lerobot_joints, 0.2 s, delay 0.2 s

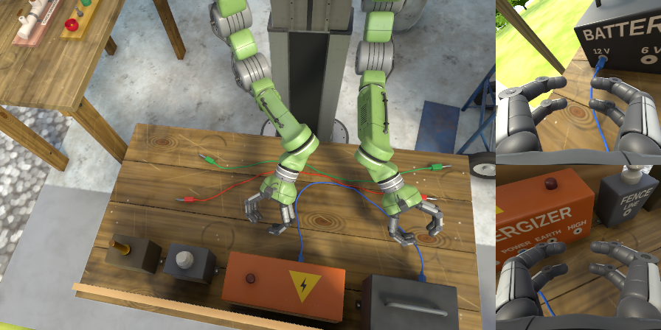R joints -34 -12 48 71 110 89 -59, 598 -52 99, 75 -30 -59, -39 -92 -3, 32, tips 18 -24 131, 18 24 131, -18 24 131, -18 -24 131. L joints 2 -37 65 68 117 59 -80, 568 356 95, 67 59 -45, 41 -80 -43, 31, tips 18 24 130, 18 -24 130, -18 -24 130, -18 24 131. Torso joints 739. Base. Camera 844 59 1041, -40 -18 -90, -17 98 -12
{"right_j1.pos": -33.8, "right_j2.pos": -12.3, "right_j3.pos": 48.0, "right_j4.pos": 71.0, "right_j5.pos": 110.4, "right_j6.pos": 88.6, "right_j7.pos": -59.1, "right_grip.pos": 25, "right_thumb_x.pos": 18.4, "right_thumb_y.pos": -23.8, "right_thumb_z.pos": 130.6, "right_index_x.pos": 18.4, "right_index_y.pos": 23.9, "right_index_z.pos": 130.7, "right_middle_x.pos": -18.4, "right_middle_y.pos": 23.6, "right_middle_z.pos": 130.5, "right_ring_x.pos": -18.4, "right_ring_y.pos": -23.9, "right_ring_z.pos": 130.5, "left_j1.pos": 1.8, "left_j2.pos": -37.0, "left_j3.pos": 65.3, "left_j4.pos": 68.2, "left_j5.pos": 116.6, "left_j6.pos": 59.0, "left_j7.pos": -79.7, "left_grip.pos": 25, "left_thumb_x.pos": 18.4, "left_thumb_y.pos": 23.5, "left_thumb_z.pos": 130.3, "left_index_x.pos": 18.4, "left_index_y.pos": -23.6, "left_index_z.pos": 130.4, "left_middle_x.pos": -18.4, "left_middle_y.pos": -24.1, "left_middle_z.pos": 130.2, "left_ring_x.pos": -18.4, "left_ring_y.pos": 24.2, "left_ring_z.pos": 130.9, "t1.pos": 738.7, "forward.pos": 0.0, "left.pos": 0.0, "turn_left.pos": 0.0}

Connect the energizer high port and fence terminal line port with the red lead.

{"right_j1.pos": -30.0, "right_j2.pos": -13.9, "right_j3.pos": 50.0, "right_j4.pos": 70.9, "right_j5.pos": 101.6, "right_j6.pos": 100.5, "right_j7.pos": -56.2, "right_grip.pos": 25, "right_thumb_x.pos": 18.4, "right_thumb_y.pos": -23.7, "right_thumb_z.pos": 130.6, "right_index_x.pos": 18.4, "right_index_y.pos": 24.0, "right_index_z.pos": 130.6, "right_middle_x.pos": -18.4, "right_middle_y.pos": 24.0, "right_middle_z.pos": 130.4, "right_ring_x.pos": -18.4, "right_ring_y.pos": -24.3, "right_ring_z.pos": 130.3, "left_j1.pos": -2.6, "left_j2.pos": -36.9, "left_j3.pos": 65.4, "left_j4.pos": 69.5, "left_j5.pos": 105.0, "left_j6.pos": 77.2, "left_j7.pos": -68.2, "left_grip.pos": 25, "left_thumb_x.pos": 18.4, "left_thumb_y.pos": 23.4, "left_thumb_z.pos": 130.2, "left_index_x.pos": 18.4, "left_index_y.pos": -23.7, "left_index_z.pos": 130.8, "left_middle_x.pos": -18.4, "left_middle_y.pos": -24.7, "left_middle_z.pos": 130.5, "left_ring_x.pos": -18.4, "left_ring_y.pos": 24.9, "left_ring_z.pos": 130.3, "t1.pos": 738.7, "forward.pos": 0.0, "left.pos": -0.1, "turn_left.pos": 0.0}
